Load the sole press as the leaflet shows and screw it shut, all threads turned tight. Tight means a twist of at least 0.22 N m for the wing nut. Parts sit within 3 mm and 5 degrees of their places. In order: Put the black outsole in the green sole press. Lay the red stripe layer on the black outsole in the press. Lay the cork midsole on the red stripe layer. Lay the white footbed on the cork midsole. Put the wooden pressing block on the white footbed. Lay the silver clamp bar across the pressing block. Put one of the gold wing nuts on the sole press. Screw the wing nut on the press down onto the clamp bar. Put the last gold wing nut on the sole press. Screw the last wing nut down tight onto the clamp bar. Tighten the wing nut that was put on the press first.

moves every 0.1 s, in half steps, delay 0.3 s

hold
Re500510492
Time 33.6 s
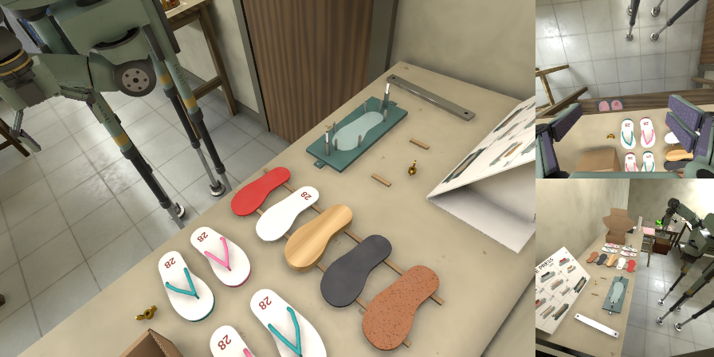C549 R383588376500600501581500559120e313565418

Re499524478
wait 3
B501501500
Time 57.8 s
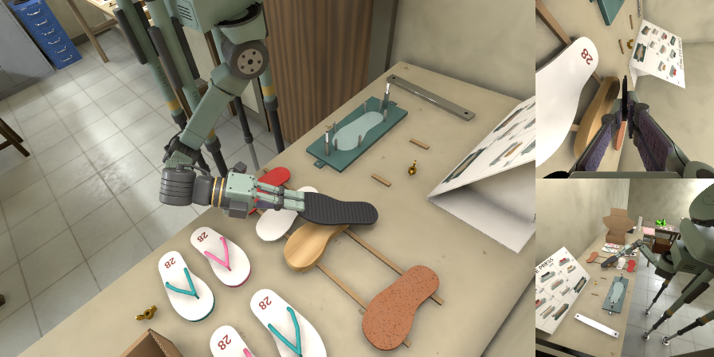C549 R494632351594533496533406498007e406660425

hold
hold
R498500500500500498500
hold
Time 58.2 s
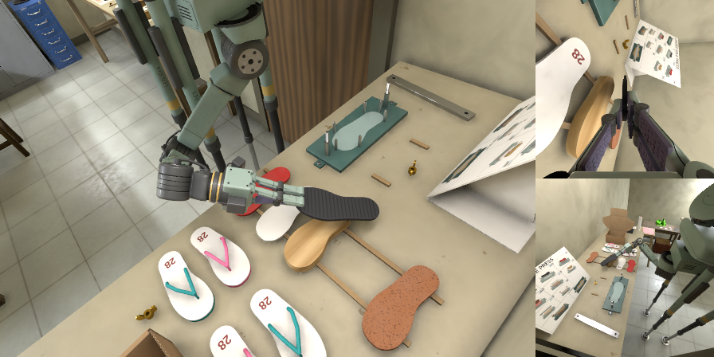C549 R494629351594533496533406498007e405658423

hold
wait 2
Re518518496
Re534530491
Re530526493
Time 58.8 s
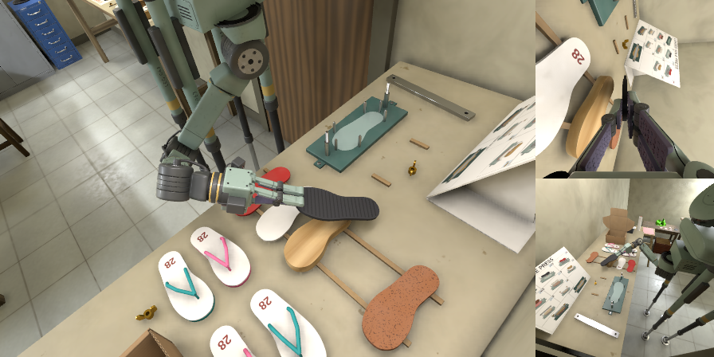C549 R494629351595532496532405498007e405658423

R502496500504502500500
R500490500512504498500
R498484500522508497500
R498482500534512497500
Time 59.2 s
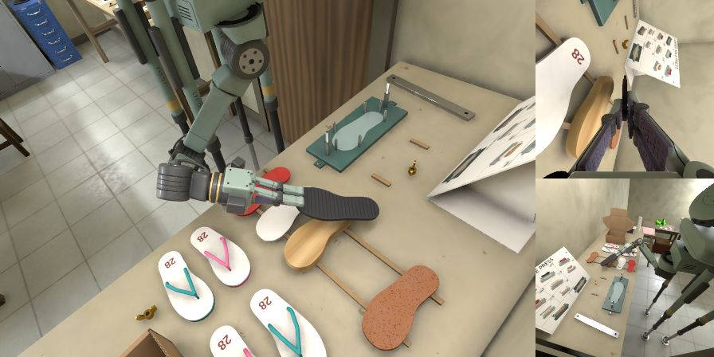C549 R494629351594532496532405498007e410662422

R498484500548516497500
R498488498560520496500
R498492498566524494500
R498494500572526494500
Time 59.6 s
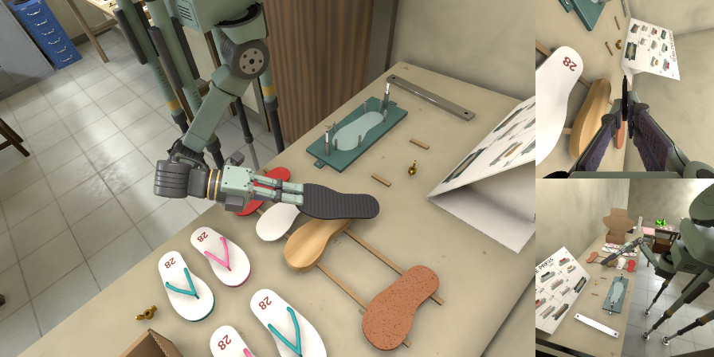C549 R494626351595532496531407481007e409660421

R498496500572524494500
R498496500570524496500
R498498498572526496500
R498496500572526494500
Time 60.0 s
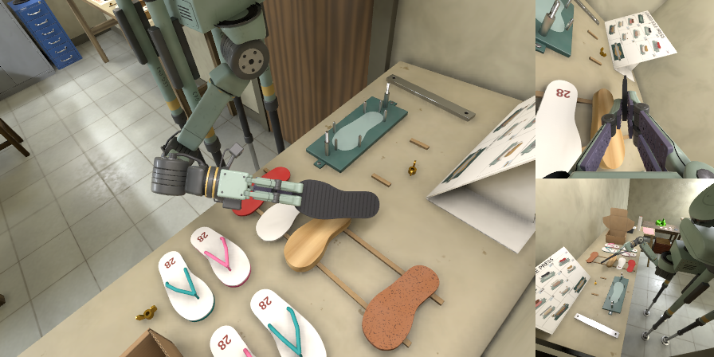C549 R493624350595532495521427435007e405657421

R498498500570524494500
R498498498570524496500
R496502498572524494500e476470509
R496506498570524494500
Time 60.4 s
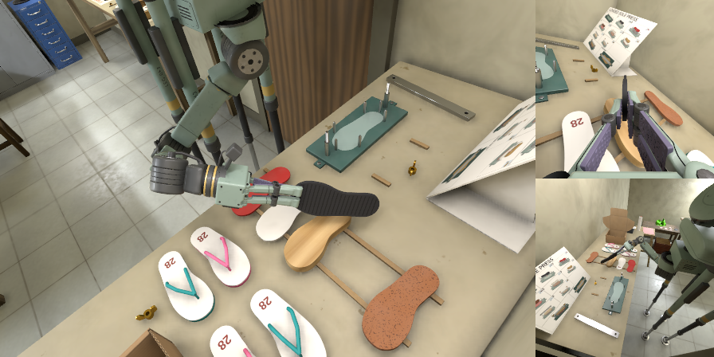C549 R493624350595532494504472404007e401652423

R496508498572526494500
R498510500572526494500
R498508500570524494500
R498508498570524494500
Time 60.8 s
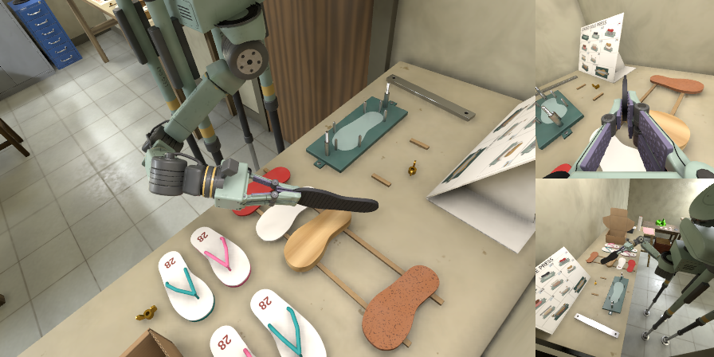C549 R492624350595532494486525404007e396646424

R498508500568524496500
R498508500564522496500
R498506500554518495500
R498506500546516495500
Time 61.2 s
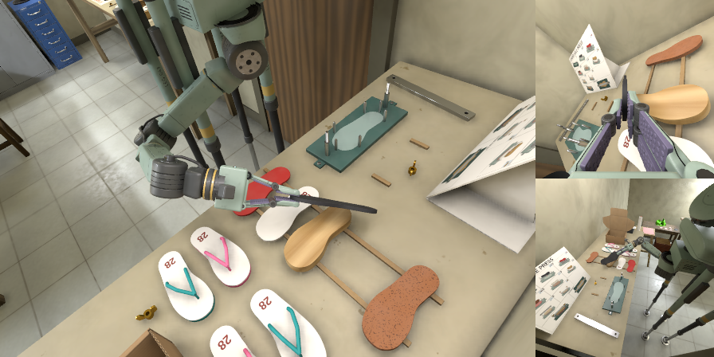C549 R492626350595532494472570434007e392641426

R498506498540514497500
R500506500534512497500
R500506500528510497500
R500506500524508497500
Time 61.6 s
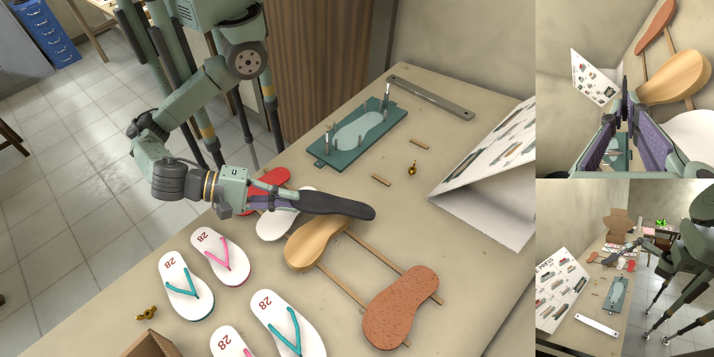C549 R491628350594532493467591474007e389635428

R498508500516506500500
R498512498508504500500
R500516500
R500518500
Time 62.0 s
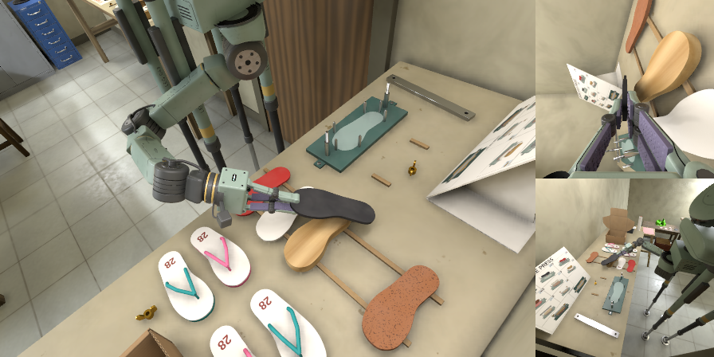C549 R491629350594532493468595498007e387632428

hold
hold
R500500500
hold
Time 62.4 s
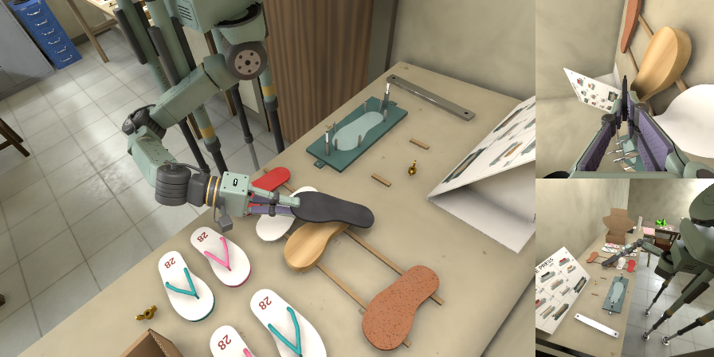C549 R491633349594532493468595502007e387633429

hold
R500504500
R498510502
R498512502e504514506
R498510502e510524502
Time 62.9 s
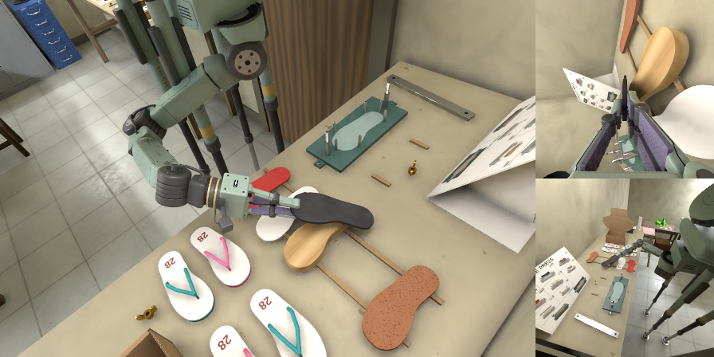C549 R491633349594532493468595502007e387633429

Re518538500
Re524548497
Re528548495
R500502500e532550495
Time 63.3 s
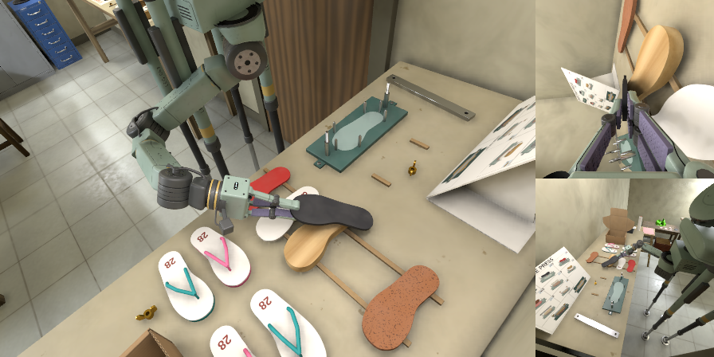C549 R491635350594532493468595502007e388636430

R500502500502500500519e534550495
R498508500e524534499
R496514500
R494518500
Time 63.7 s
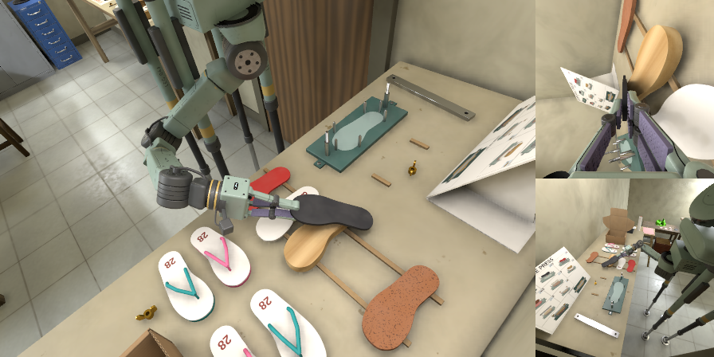C549 R491636350594532493468595502007e394647430

R494522500
R496524500e510520508
R498522500e516526506
R498520500e518526506
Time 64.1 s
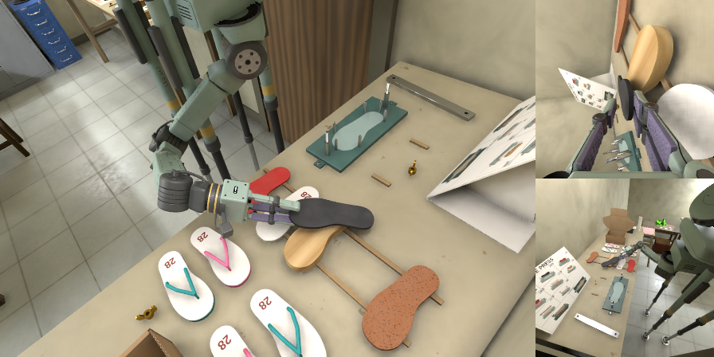C549 R490639350594532493468595503026e397652431

R498518500e518522506
Re512514504
R500504500
hold
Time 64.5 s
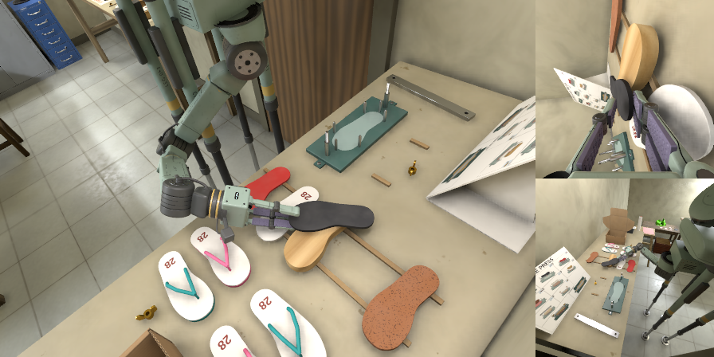C549 R489644350594532493468595503026e401657432

hold
hold
R490498500e502504500
R480494501e506510504
R474492503e512514504
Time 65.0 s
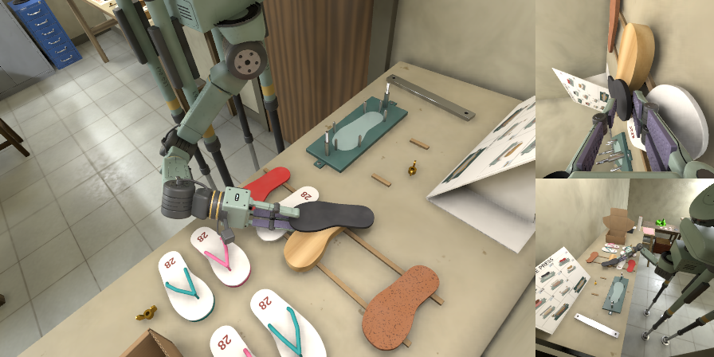C549 R489644350594532493468595503026e402659433

R474486503e506506502
R484468500
R498450500498498502540
R518452502490490510540
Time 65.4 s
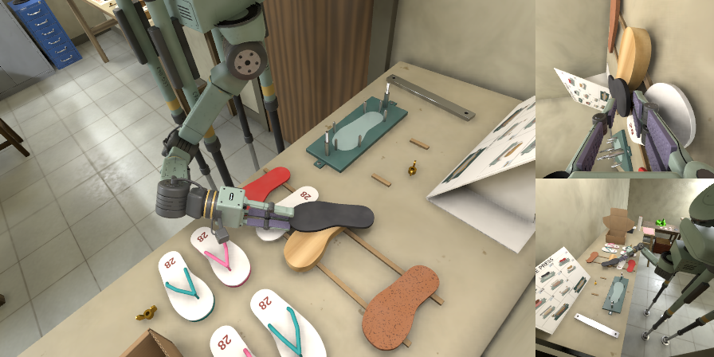C549 R486643350594532493468595503026e404661434

R534462501481482521540
R544476499473474531540
R548484501467468537539
R548488501461462543500
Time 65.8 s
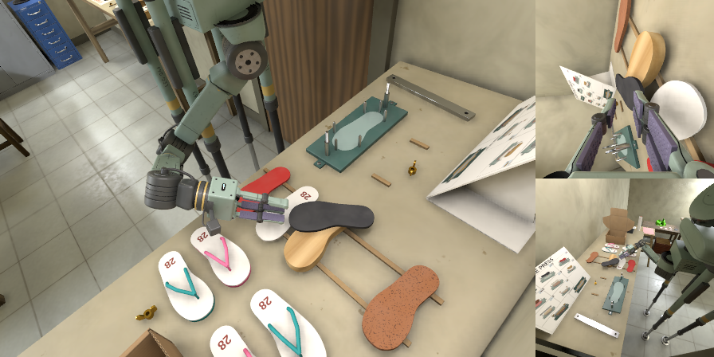C549 R485635350593535495464593499030e401655429

R548490499459460547500
R548490499457458549500
R550488499457458549500
R560488498457458549500
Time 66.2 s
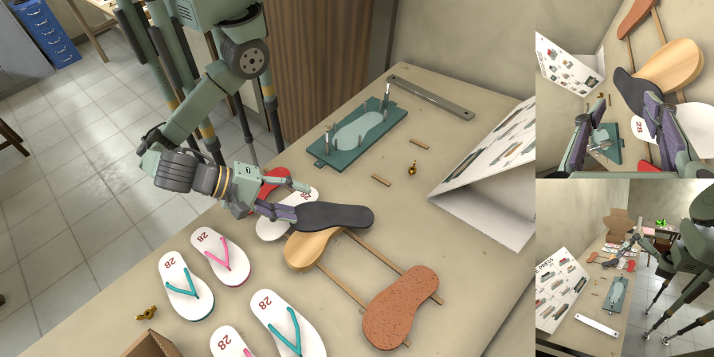C549 R495631350580559504445577467064e398638411

R566492498459458547500
R552496499471452543500
R530500499485450540500
R514502500491456534500
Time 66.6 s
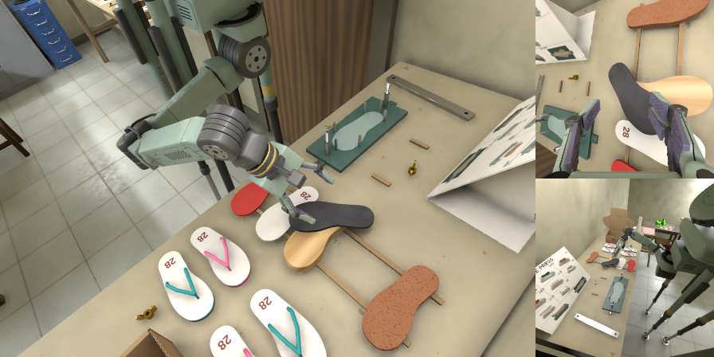C549 R506628350551586502440537429077e405615391

R510502500493460530500
R508502500495464526500e543450479
R508504500495470522500e536444487
R506502500494476518500e530454491
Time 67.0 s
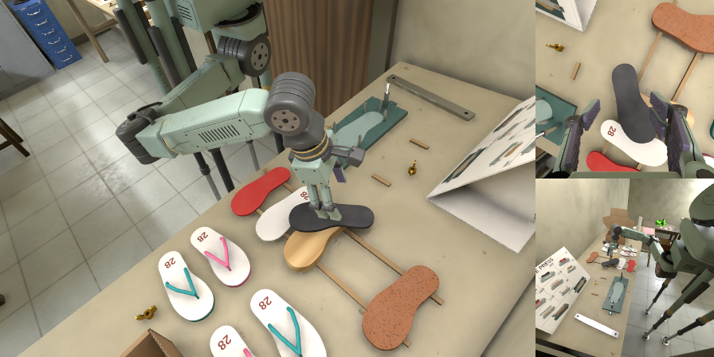C549 R514628350523597501464510407077e420598378

R506502500496482514500e524460495
R506502500498488510500e516462500
R504502498500492506500e510470502
hold
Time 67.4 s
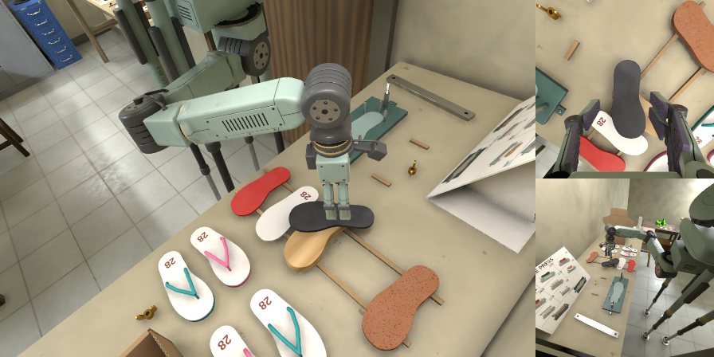C549 R516628350505600500485501401077e428588375

hold
hold
hold
hold
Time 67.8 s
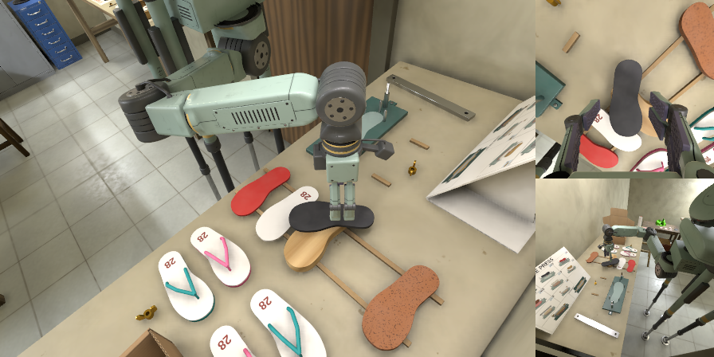C549 R517629349500600500492500400077e431582375

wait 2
R500514500
R498530498500502500500
R498548498
R498558498
R498548500
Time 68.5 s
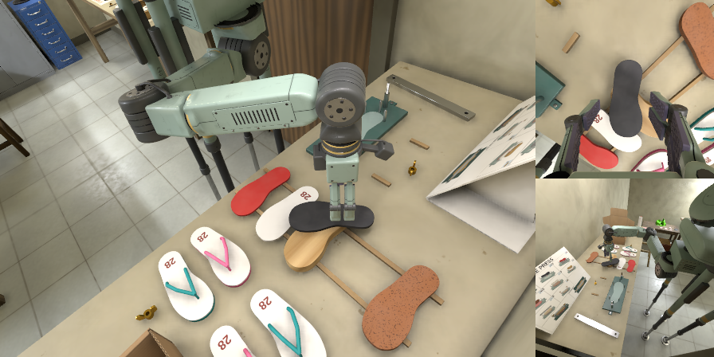C549 R517630349500600500492500400077e431582375

R498530500
R500514500
hold
hold
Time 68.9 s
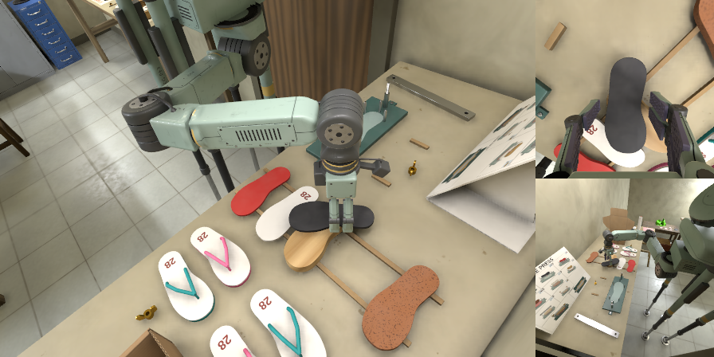C549 R516641349500600500491500400077e430587374

R500500500498500500478
hold
hold
hold
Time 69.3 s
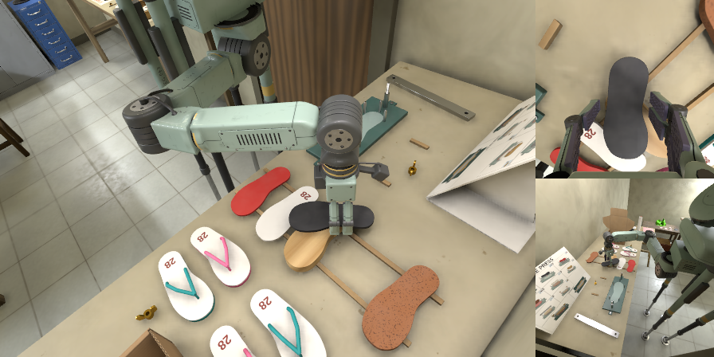C549 R516642349500600500491500400077e430588374

hold
hold
hold
hold
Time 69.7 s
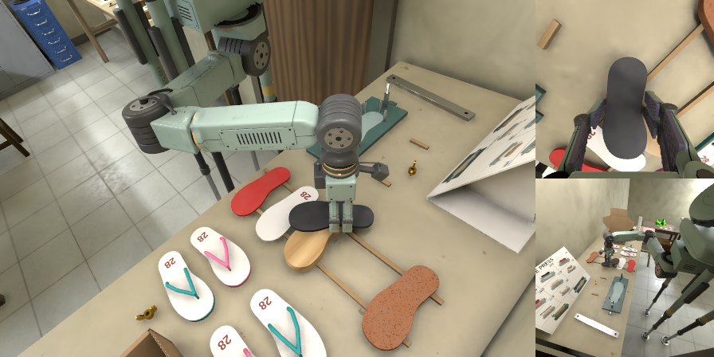C549 R516642349500600499491499400061e430588374

R500488500502500500494
R502476506
R515462526500494500500
R529456547498488500500
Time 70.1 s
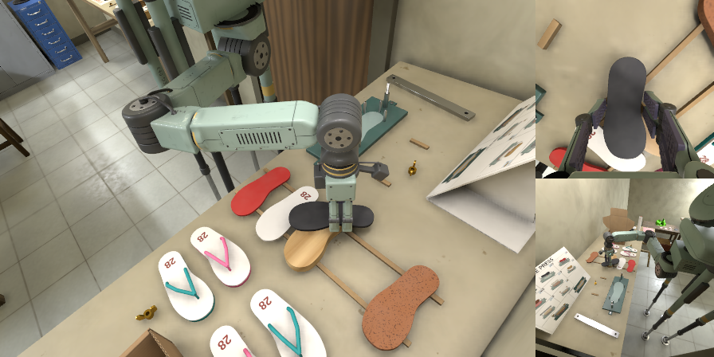C549 R516642349500600499491499400059e430588374

R542464569500480500500
R548476583502476500500
R552488589500474500500
R554492591500474500500
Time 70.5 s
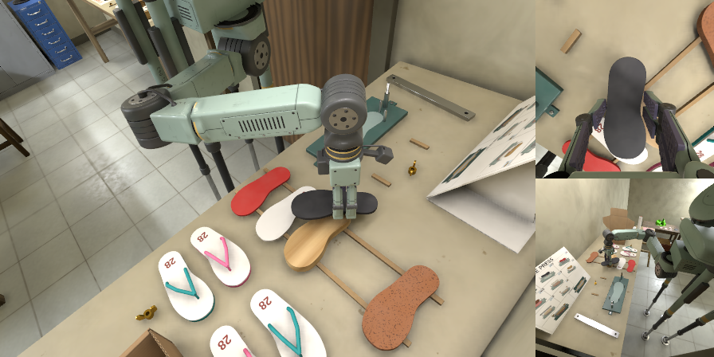C549 R520635355500600499496499400058e431584374

R552496591502474500500
R550496593502472500500
R548498591500470500500
R544498593500466500500
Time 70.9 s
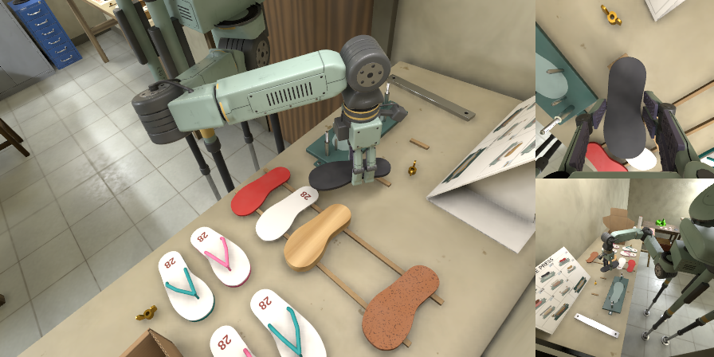C549 R531632373500600499515499401058e441581371

R536496597502464500500
R526496595502464500500
R514498588500466500500
R502500580500470500500e544502497
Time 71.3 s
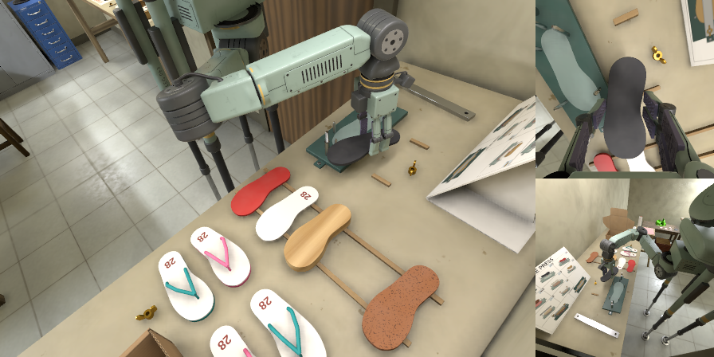C549 R541631394500600499537499407058e455578369

R490502578502476500500
R484508572502484500500
R487514550502490500500
R495518528
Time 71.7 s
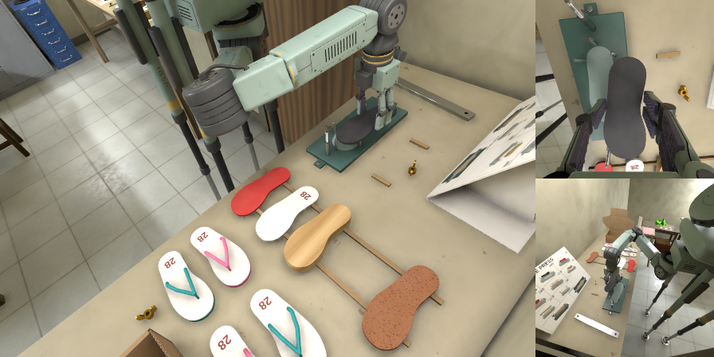C549 R545631413500600499560499420058e467577368

R498512510
R500504502500500500500
hold
hold
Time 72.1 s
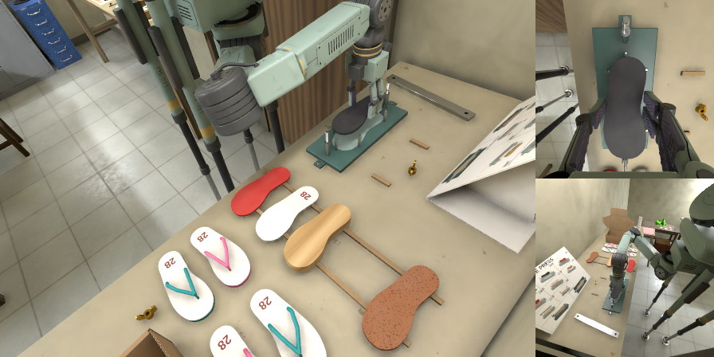C549 R542634425500600500566500425058e472578368

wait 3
R500506498500498500500
R500514496
R500526498
R500534500
R500538500
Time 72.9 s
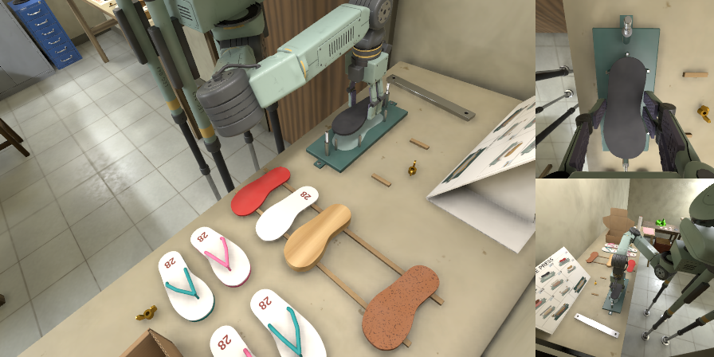C549 R542635425500600500567500425058e472578368

R500538500
R500530500
R500520500
R500510500
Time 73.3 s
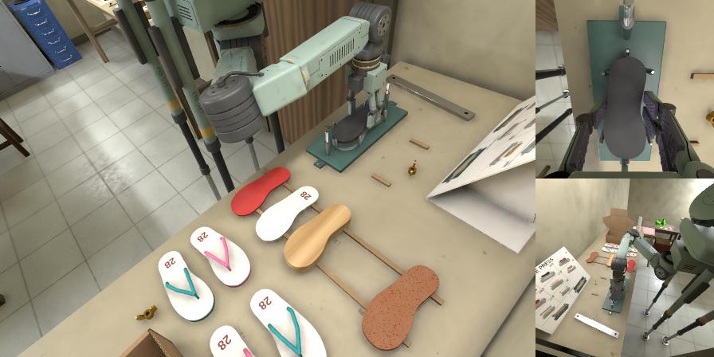C549 R542642424500600500567500426058e472581367

R500504500500500500517
hold
hold
hold
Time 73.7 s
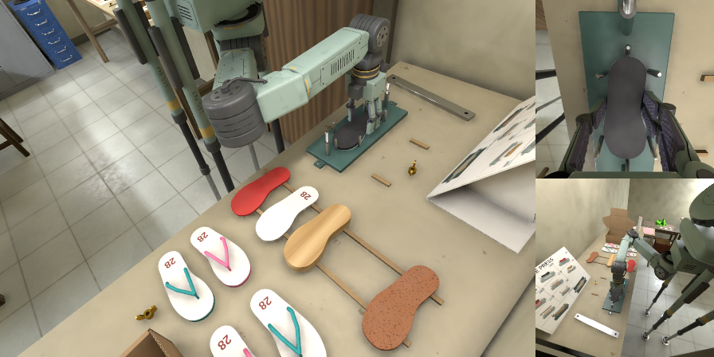C549 R542647424500600500567500426058e472583367

hold
hold
hold
hold
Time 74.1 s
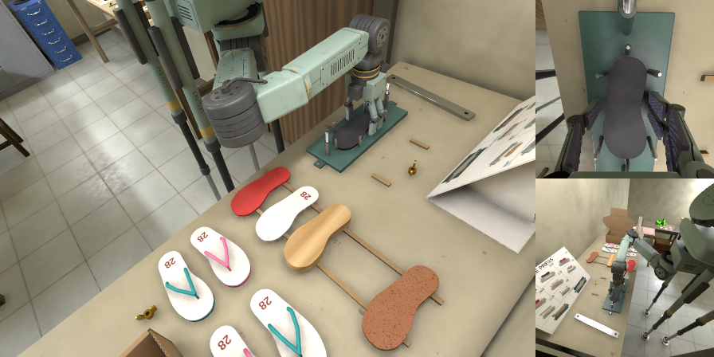C549 R542647424500600500567500426075e472583367

R500488500
R500474498
R494458488
R485448470
R471458443
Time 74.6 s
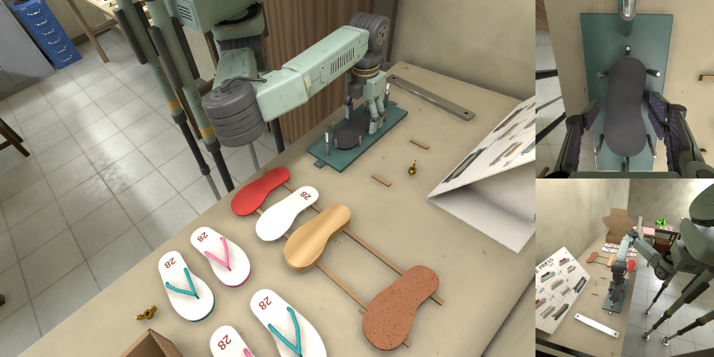C549 R542645424500600500567500426075e472583367

R456480421
R440492418
R426494428
R416494438
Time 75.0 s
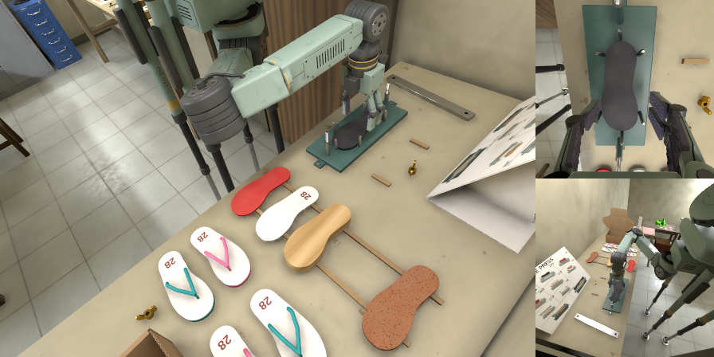C549 R538636416500600500567500426075e464580367

R411492446e389530535
R405494452498500502500e385506551
R405494458e386488565
R405494462e394496571
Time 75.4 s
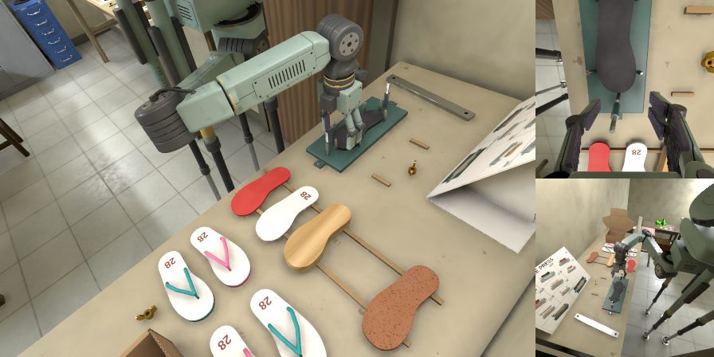C549 R521634400501600501567500426075e439586371

R401494461e394492585
R403496462e408496586
R405496464e418494590
R411502466e430490590
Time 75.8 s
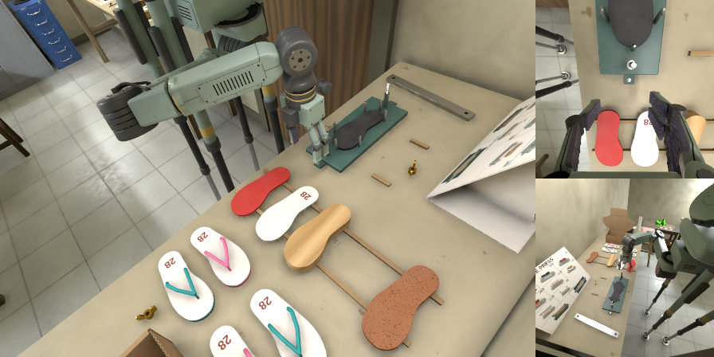C549 R500633391501600500567500426075e413587384

R421506470e448498575
R447510479e469512545
R472514489
R490510496
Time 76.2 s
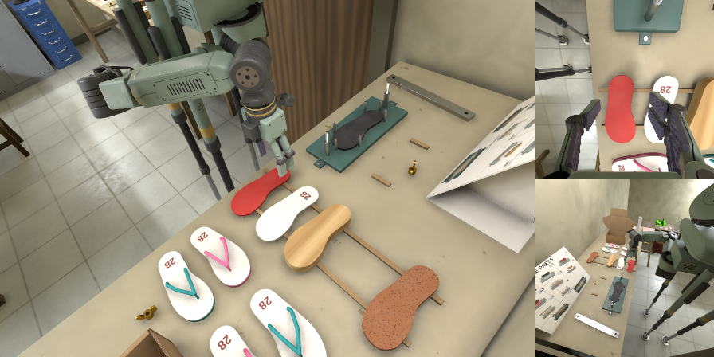C549 R480633384501600500567500426075e395586404

hold
hold
hold
hold
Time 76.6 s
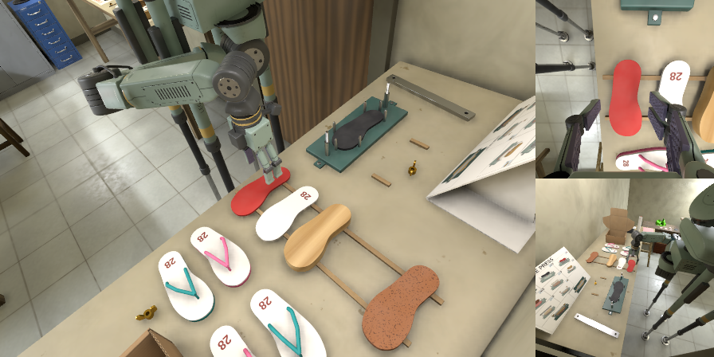C549 R474635382500600500567500426075e390589411

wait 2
R500514498
R498530498
R498548498
R500558498
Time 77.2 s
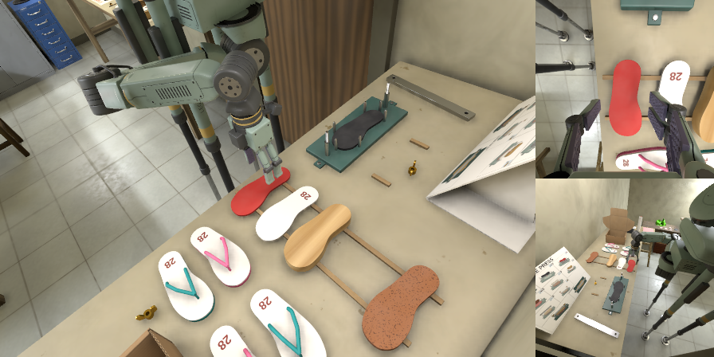C549 R474635381500600500567500426075e390588411

R500548500
R500532500
R500514500
hold
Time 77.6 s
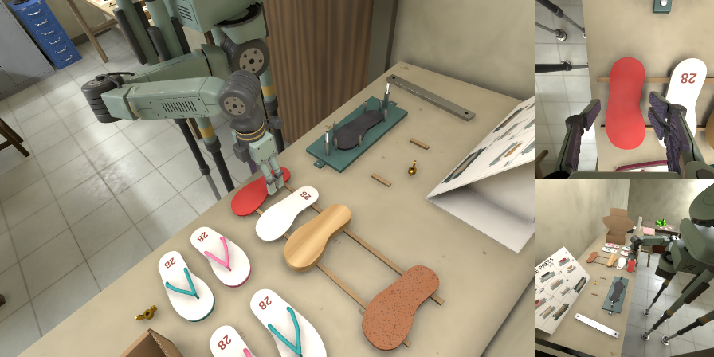C549 R474646381500600501567500426075e389593411

hold
R500498500498500500479
hold
R500500500
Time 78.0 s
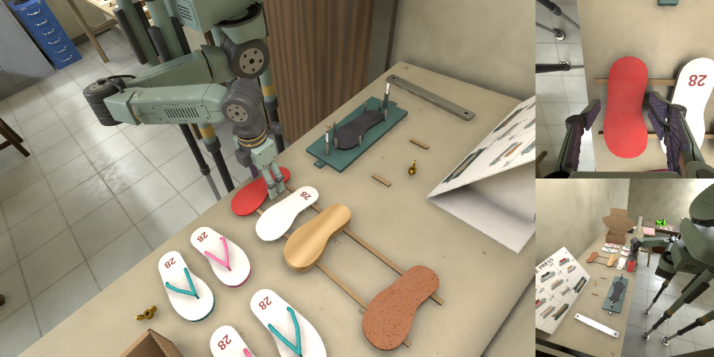C549 R474649381500600500567500426075e389595411

hold
hold
hold
hold
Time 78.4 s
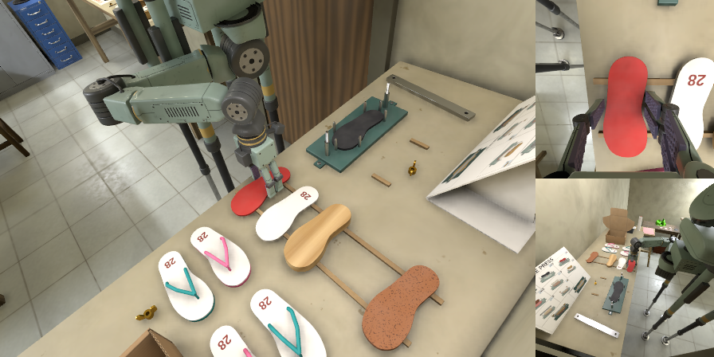C549 R474649381500600499567499426062e389595411

hold
R500488500502500500494
R502474502
R508450504
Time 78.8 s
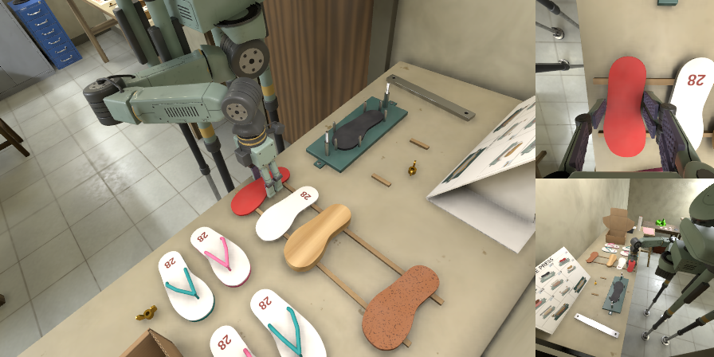C549 R474649381500600499567499426059e389595411

R516428510
R533422521
R553426535
R569440544
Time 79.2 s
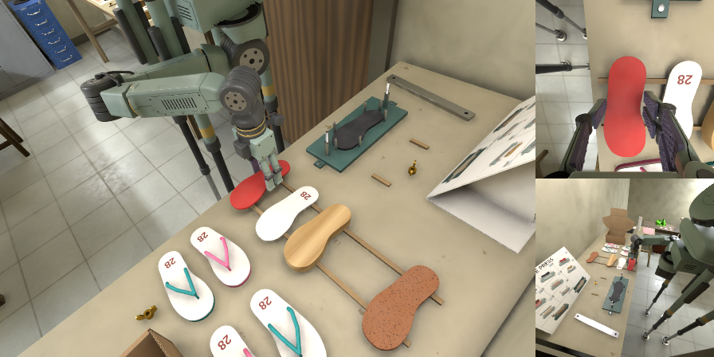C549 R475640382500600500567500426058e390592411

R579456550
R585470554
R587480556
R587486558
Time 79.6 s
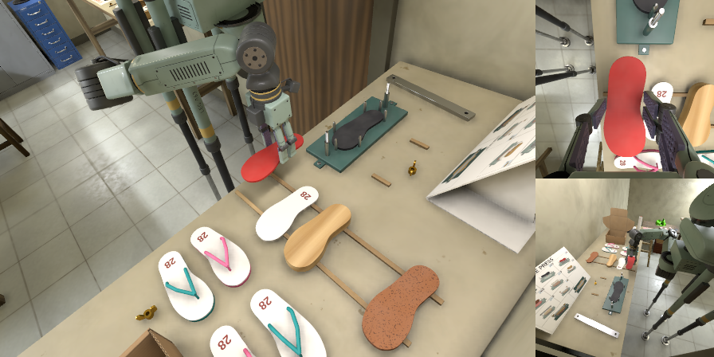C549 R487626390500600500567500426058e397580403

R591486558e600470433
R591488558e614494427
R589490556e622502433
R589492558e630510439
